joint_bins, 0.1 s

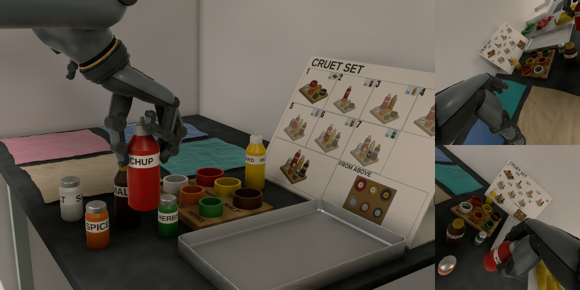R joints -27 64 5 132 -141 57 -146, 387 -280 175, -1 0 -100, 100 -1 -1, 40, tips 16 13 123, 26 71 125, 6 70 125, -14 43 56. L joints 10 65 -32 135 42 -58 24, 473 170 225, 2 0 -100, -82 58 -1, 96, tips 17 13 122, 29 -106 123, 6 -107 125, -18 -107 121. Torso joints 789. Base. Camera 107 -919 390, 51 81 -28, 85 -53 1

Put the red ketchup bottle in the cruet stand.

145 122 117 124 123 137 130 68 128 128 128 128 128 128 128 128 128 128 128 128 128 128 128 128 128 128 128 255 128 128 128 128 128 128 128 128 128 128 128 128 128 128 128 128
